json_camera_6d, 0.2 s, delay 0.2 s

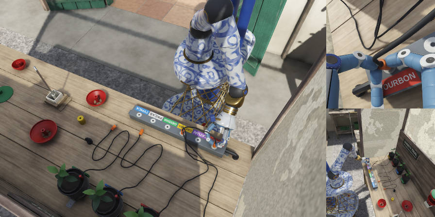R 220 157 1017, -33 93 16, -13 -22 97, 10, tips 0 -12 130, 14 8 134, -10 -2 130. Base. Camera 1805, -4 -55 -83
{"arm": {"position": [0.220, 0.157, 1.017], "rotation": [-0.934, -0.304, -0.188, -0.125, -0.215, 0.968], "gripper": 0.010, "thumb": [0.000, -0.012, 0.130], "index": [0.014, 0.008, 0.134], "middle": [-0.010, -0.002, 0.130]}, "base": [0.000, 0.000, 0.000]}

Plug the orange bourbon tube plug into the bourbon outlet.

{"arm": {"position": [0.221, 0.162, 1.025], "rotation": [-0.934, -0.302, -0.192, -0.126, -0.224, 0.966], "gripper": 0.000, "thumb": [0.000, 0.002, 0.122], "index": [-0.011, -0.007, 0.113], "middle": [0.009, -0.005, 0.115]}, "base": [0.000, 0.000, 0.000]}
